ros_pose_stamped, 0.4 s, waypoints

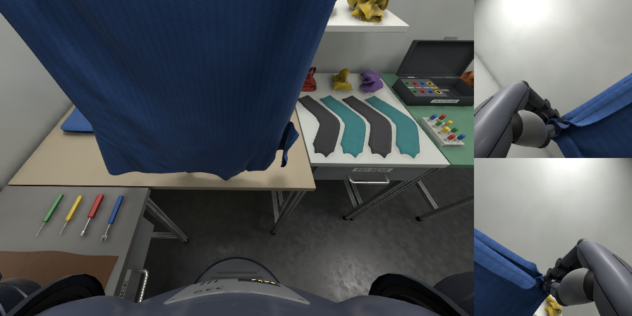R 441 -131 680, 72 2 -70, 70 3 72, 0, tips 15 39 124, 21 50 125, 3 45 125, -13 47 121, -28 49 110. L 451 313 680, 72 -4 -69, -69 4 -72, 0, tips 15 -41 124, 21 -51 126, 2 -48 126, -12 -47 122, -28 -88 109. Base. Head 0 54. Camera 120 1 597, 58 0 -81, 0 -100 0
right_pose: {position: {x: 0.4410, y: -0.1308, z: 0.6801}, orientation: {x: 0.639, y: 0.663, z: 0.279, w: 0.272}}
right_gripper: {position: 0.0000}
right_thumb: {thumb_x: 0.0152, thumb_y: 0.0395, thumb_z: 0.1244}
right_index: {index_x: 0.0211, index_y: 0.0498, index_z: 0.1255}
right_middle: {middle_x: 0.0027, middle_y: 0.0452, middle_z: 0.1246}
right_ring: {ring_x: -0.0127, ring_y: 0.0465, ring_z: 0.1215}
right_little: {little_x: -0.0276, little_y: 0.0489, little_z: 0.1095}
left_pose: {position: {x: 0.4509, y: 0.3129, z: 0.6801}, orientation: {x: -0.630, y: 0.671, z: -0.285, w: 0.268}}
left_gripper: {position: 0.0000}
left_thumb: {thumb_x: 0.0147, thumb_y: -0.0413, thumb_z: 0.1237}
left_index: {index_x: 0.0211, index_y: -0.0510, index_z: 0.1258}
left_middle: {middle_x: 0.0020, middle_y: -0.0475, middle_z: 0.1260}
left_ring: {ring_x: -0.0123, ring_y: -0.0471, ring_z: 0.1218}
left_little: {little_x: -0.0276, little_y: -0.0884, little_z: 0.1095}
base: {forward: 0.0000, left: 0.0000, turn_left: 0.000}
head: {pan: -0.001, tilt: 0.950}

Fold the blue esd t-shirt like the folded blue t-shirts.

right_pose: {position: {x: 0.4906, y: -0.1328, z: 0.6370}, orientation: {x: 0.644, y: 0.667, z: 0.269, w: 0.261}}
right_thumb: {thumb_x: 0.0199, thumb_y: 0.0748, thumb_z: 0.1063}
right_index: {index_x: 0.0185, index_y: 0.0301, index_z: 0.1161}
right_middle: {middle_x: 0.0056, middle_y: 0.0364, middle_z: 0.1198}
right_little: {little_x: -0.0275, little_y: 0.0489, little_z: 0.1095}
left_pose: {position: {x: 0.4995, y: 0.3114, z: 0.6371}, orientation: {x: -0.634, y: 0.676, z: -0.274, w: 0.255}}
left_thumb: {thumb_x: 0.0194, thumb_y: -0.0738, thumb_z: 0.1061}
left_index: {index_x: 0.0188, index_y: -0.0310, index_z: 0.1164}
left_middle: {middle_x: 0.0055, middle_y: -0.0371, middle_z: 0.1201}
left_ring: {ring_x: -0.0123, ring_y: -0.0475, ring_z: 0.1218}
left_little: {little_x: -0.0270, little_y: -0.0885, little_z: 0.1093}
base: {forward: 0.0001, left: 0.0000, turn_left: 0.000}
